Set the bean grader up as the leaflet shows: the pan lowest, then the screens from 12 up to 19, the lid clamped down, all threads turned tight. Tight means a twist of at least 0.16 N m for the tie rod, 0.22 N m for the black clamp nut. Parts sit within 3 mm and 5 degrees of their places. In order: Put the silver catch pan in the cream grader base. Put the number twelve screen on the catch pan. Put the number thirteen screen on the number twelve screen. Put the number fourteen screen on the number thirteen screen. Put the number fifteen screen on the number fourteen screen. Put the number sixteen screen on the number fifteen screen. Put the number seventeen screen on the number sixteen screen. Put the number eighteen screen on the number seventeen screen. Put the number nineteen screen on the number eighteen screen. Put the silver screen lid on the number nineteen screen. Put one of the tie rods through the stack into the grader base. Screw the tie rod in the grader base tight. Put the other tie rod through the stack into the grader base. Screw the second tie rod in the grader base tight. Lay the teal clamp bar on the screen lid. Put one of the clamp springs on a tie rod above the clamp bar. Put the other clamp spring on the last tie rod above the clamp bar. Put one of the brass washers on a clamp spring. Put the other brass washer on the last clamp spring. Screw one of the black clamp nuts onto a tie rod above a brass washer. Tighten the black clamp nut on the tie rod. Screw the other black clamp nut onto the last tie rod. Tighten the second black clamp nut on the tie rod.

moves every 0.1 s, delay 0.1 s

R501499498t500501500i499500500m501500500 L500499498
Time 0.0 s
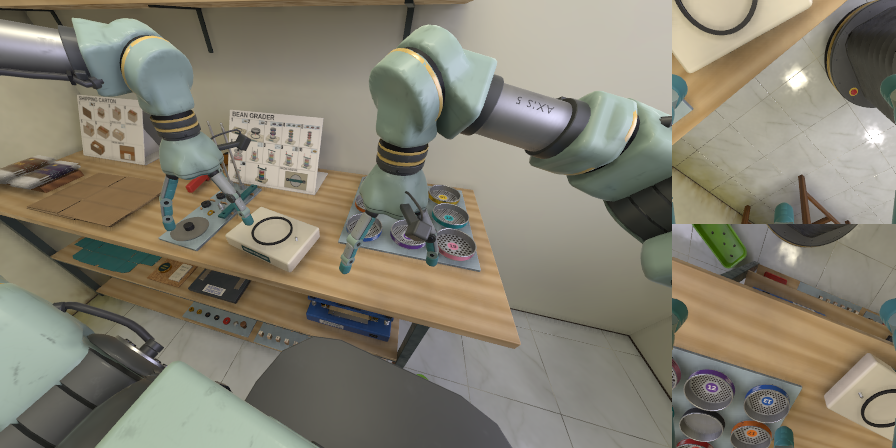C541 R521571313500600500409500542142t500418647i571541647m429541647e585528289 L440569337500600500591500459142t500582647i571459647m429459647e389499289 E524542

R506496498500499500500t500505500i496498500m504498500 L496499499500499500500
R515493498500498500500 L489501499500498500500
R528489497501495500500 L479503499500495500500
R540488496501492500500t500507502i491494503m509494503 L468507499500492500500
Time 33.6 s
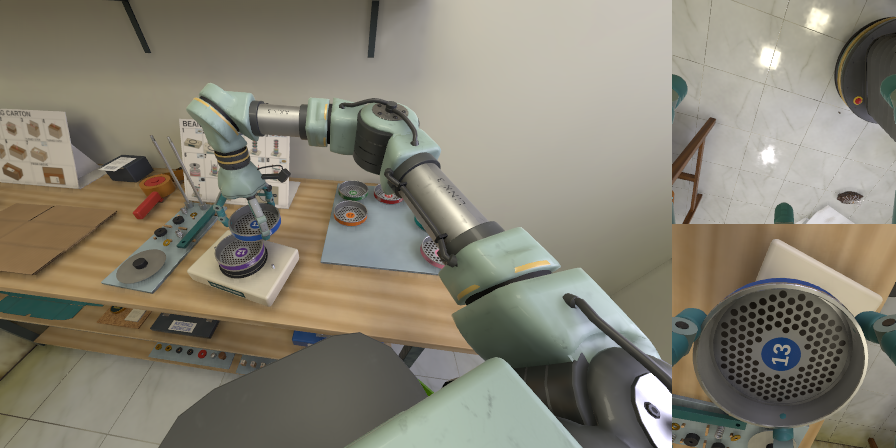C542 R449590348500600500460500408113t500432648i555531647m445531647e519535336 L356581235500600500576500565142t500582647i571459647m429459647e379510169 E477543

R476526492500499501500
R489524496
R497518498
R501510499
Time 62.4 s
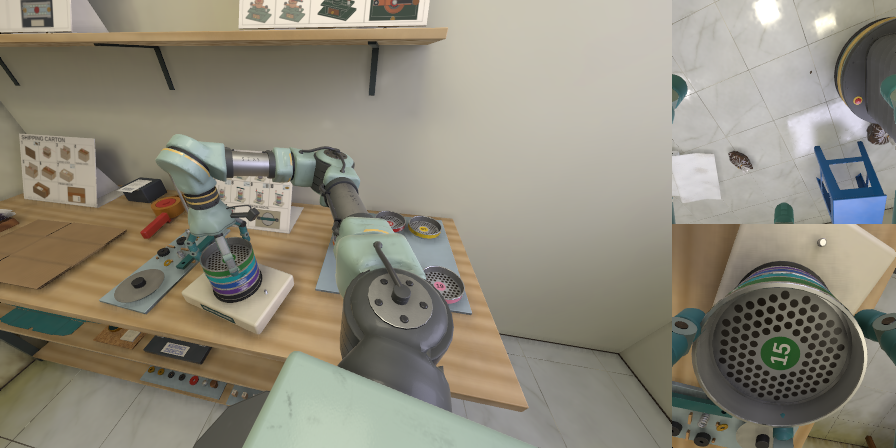C536 R434597347500600500457500410114t500431647i556530647m445531648e499552368 L395584127500600499505501600142t500582647i571459647m429459647e458513098 E430537

Rt500509501i487492501m511493501
R501499500t500503501i496497501m504498501
R501498500t500499500i501500500m499500500
R501496500t500498500i502501500m498501500
R501490499t500497500i503502500m497502500
R502483500t500496500i503502500m497502500
R508479503t500494500i508505500m492505500
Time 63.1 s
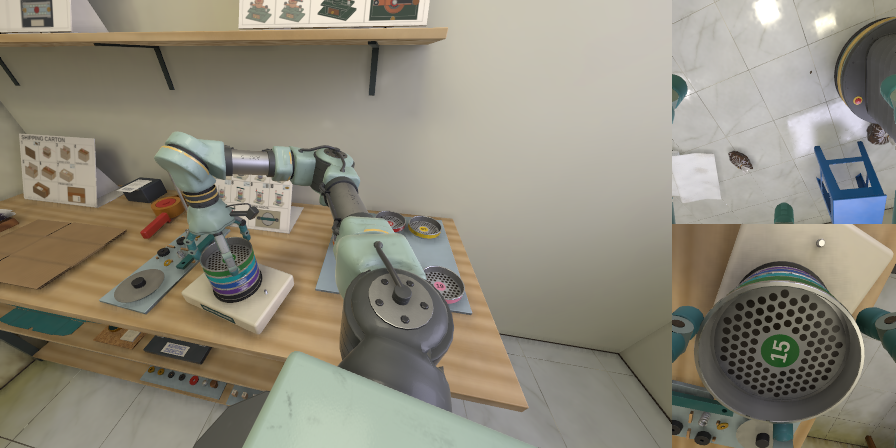C536 R434595347500600500457500410120t500428647i558532647m442532648e499552368 L395584127500600499505501600142t500582647i571459647m429459647e458513098 E430537

R518480508t500496499i507505499m493505499
R535484516i505504499
R550488523500499500500m498502499
R562491529
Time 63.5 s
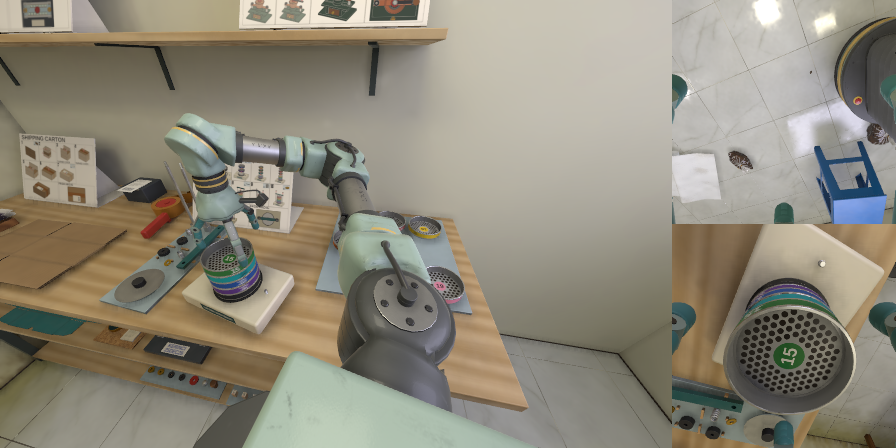C536 R442589351500600500457500410134t500424647i565537647m435537647e505549368 L395584127500600500505500600142t500582647i571459647m429459647e458513098 E430537

R567494531500498500500i500501500m499501500
R569497531500498500500
R569498531500498499500
R569499532500498499500t500501500
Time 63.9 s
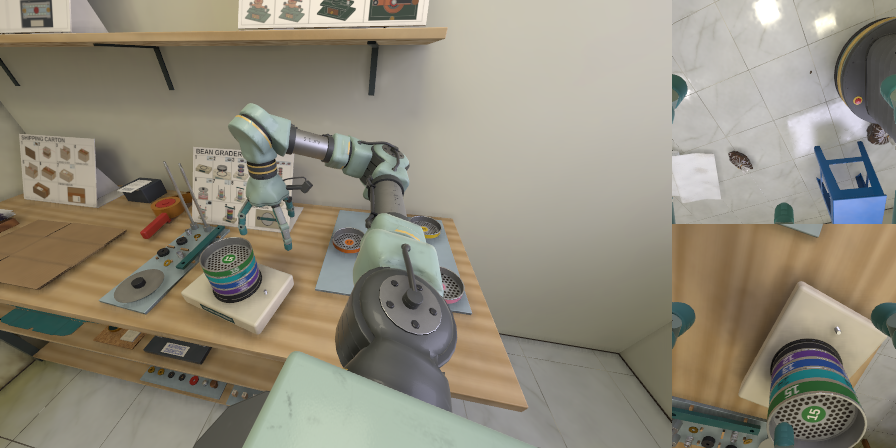C536 R468587363499600500459500409136t500423646i566538647m434538647e535551367 L394584127500600499505501600142t500582647i571459647m429459647e457513098 E430537

R569500532500498499500
R569501532500497500500e559507478 Le499499500
R570502531e558497473 Le499499500
R570502531500497499500e556486469
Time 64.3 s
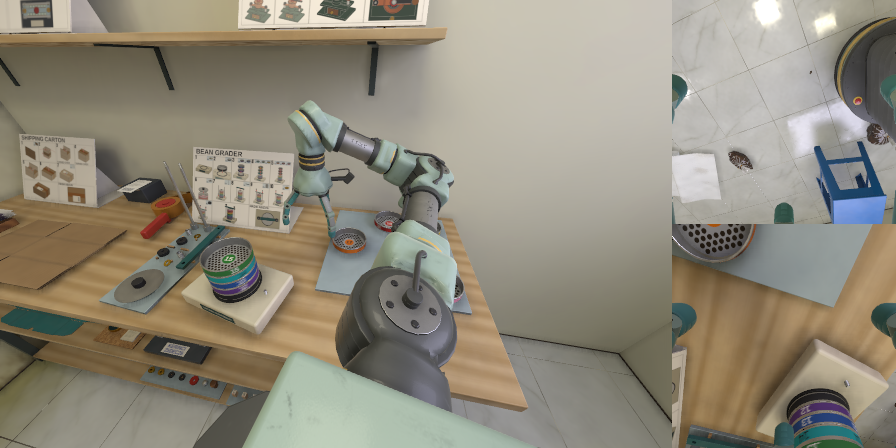C536 R493588375499600500462499408136t500424646i566538647m434538647e557555359 L394584127500600499505501600142t500582647i571459647m429459647e457513098 E430537

R570501531e549482469
R569501532501497499500e542485470
R569502532e535489472
R569504532501498500500e530492474
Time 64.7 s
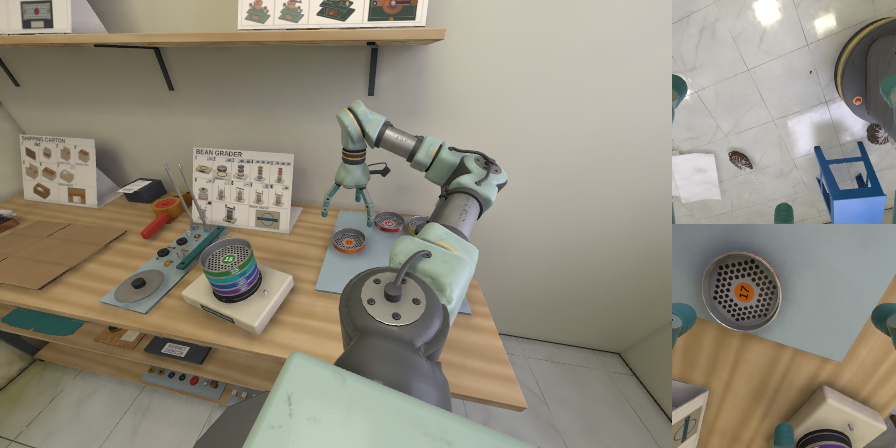C536 R518589386500600500465500406136t500424646i566538647m434538647e573550348 L394584127500600499505501600142t500582647i571459647m429459647e457513098 E430537

R569505531500498500500e524492477
R567508531501497500500e519495481
R564512529e513498487
R560512527501498499500e508499492
